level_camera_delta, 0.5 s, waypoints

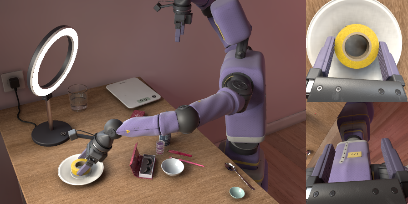R 124 538 1338, 0 100 0, 26 0 97, 68. L -204 822 897, -61 79 -7, -11 0 99, 61. Camera 859, 2 54 84, 100 -4 0

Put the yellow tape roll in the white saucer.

R500500500 L499511499500500500494
